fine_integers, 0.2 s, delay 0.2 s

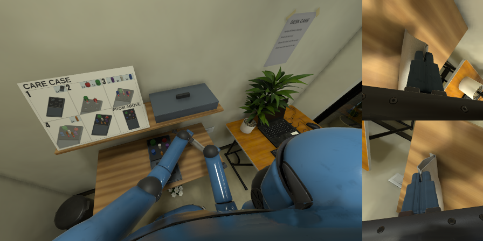R 381 -347 115, 23 -40 -89, -45 77 -46, 3. L 562 -242 113, 41 -37 -83, 42 -73 53, 3. Base. Camera 104 -25 905, 61 -20 -77, -32 -95 0
38113,-34704,11455,-7702,28412,-6870,290,56163,-24184,11254,25076,7346,4121,273,0,0,0

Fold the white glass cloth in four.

34919,-29374,5372,-7694,28410,-6873,578,53185,-18742,5124,25910,7238,3093,565,-14,9,1
